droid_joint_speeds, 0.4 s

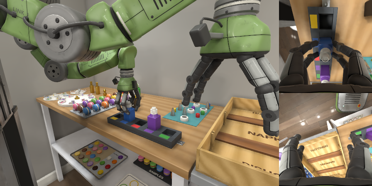R joints 42 -35 89 64 106 164 -26, 340 -428 1071, 0 0 -100, 0 100 0, 126, tips 18 -74 147, 18 74 147, -18 74 147, -18 -74 147. L joints -38 -22 45 86 126 140 3, 348 -9 937, 0 0 -100, 95 32 0, 34, tips 19 24 146, 18 -26 146, -18 -24 146, -18 25 146. Torso joints 833. Base. Camera 83 -563 1170, 49 84 -25, 86 -51 -4

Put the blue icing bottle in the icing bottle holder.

[0.00, 0.00, 0.00, 0.00, 0.00, 0.00, 0.00, 0.00, 0.000, 0.000, 0.000, 0.000, 0.000, 0.000, 0.000, 0.000, 0.000, 0.000, 0.000, 0.000, 0.00, 0.00, 0.01, -0.01, -0.01, 0.01, -0.01, 0.70, 0.001, 0.040, 0.011, 0.000, -0.056, 0.016, 0.000, -0.055, 0.016, 0.000, 0.052, 0.016, 0.000, 0.000, 0.000, 0.000]
